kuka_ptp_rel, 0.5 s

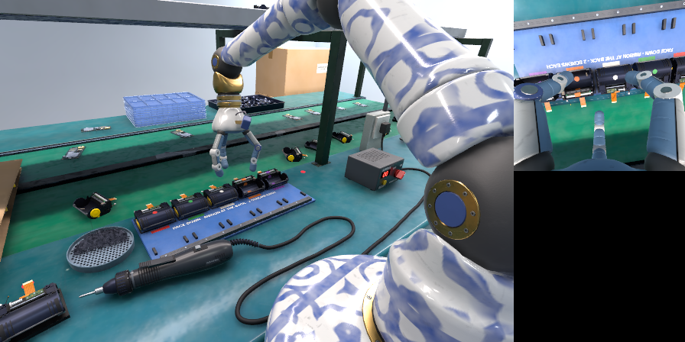R joints 28 53 32 72 -21 75 -46, 571 -75 94, -22 10 -97, 64 77 -6, 86, tips 0 -51 147, 44 25 146, -44 25 146. Torso joints 479. Base. Camera 41 283 399, 69 -57 -44, -63 -78 3

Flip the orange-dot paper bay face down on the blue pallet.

PTP_REL {A1 -14.29, A2 -0.39, A3 -6.24, A4 2.88, A5 -19.61, A6 3.15, A7 2.83}
GRIP(86.2)
